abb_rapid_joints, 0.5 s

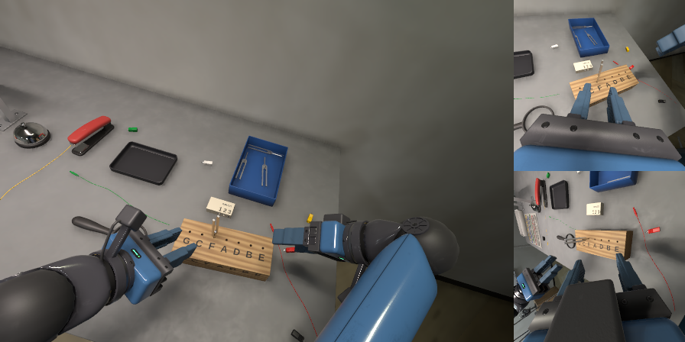R joints 28 16 85 42 -110 -30, 507 -284 182, 11 65 -75, 28 -75 -60, 60. L joints -50 -9 108 -25 -52 -148, 433 -89 175, 71 -34 -62, -42 -91 0, 32. Torso joints 802. Base. Camera 281 -199 634, 63 5 -78, 28 -95 17
T_ROB_R: MoveAbsJ [27.9,16.0,84.8,41.6,-110.0,-30.3], vmax, fine, tool0;
T_ROB_R: g_MoveTo 60.3;
T_ROB_L: MoveAbsJ [-49.8,-8.8,107.5,-24.6,-52.1,-148.3], vmax, fine, tool0;
T_ROB_L: g_MoveTo 31.7;
Set_torso [801.6];
Set_base [0.0,0.0,0.0];

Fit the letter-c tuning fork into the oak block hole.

Stop;
